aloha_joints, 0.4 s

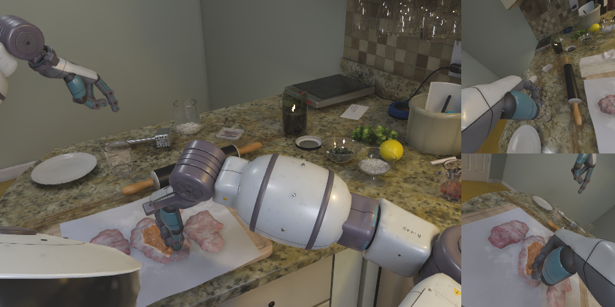R joints 126 34 -73 124 -105 75 -140, 608 78 59, 0 1 -100, 64 77 0, 0, tips 22 48 154, 30 67 156, 5 62 155. L joints 141 59 -72 87 86 -86 14, 814 390 244, -2 2 -100, -97 25 2, 0, tips 44 -96 117, 40 -136 150, 7 -49 80. Torso joints 268. Camera -8 -280 636, 83 29 -47, 29 -95 -6
[2.454, 1.021, -1.250, 1.516, 1.505, -1.504, 0.242, 0.00, 0.044, -0.096, 0.117, 0.040, -0.136, 0.150, 0.007, -0.049, 0.080, 2.195, 0.599, -1.276, 2.156, -1.835, 1.310, -2.435, 0.00, 0.022, 0.048, 0.154, 0.030, 0.067, 0.156, 0.005, 0.062, 0.155, 0.268]

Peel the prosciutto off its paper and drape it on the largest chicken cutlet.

[2.454, 1.022, -1.250, 1.516, 1.505, -1.504, 0.242, 0.00, 0.044, -0.096, 0.117, 0.040, -0.136, 0.150, 0.007, -0.049, 0.080, 2.194, 0.602, -1.276, 2.157, -1.834, 1.310, -2.437, 0.00, 0.022, 0.047, 0.153, 0.030, 0.069, 0.155, 0.005, 0.069, 0.155, 0.268]
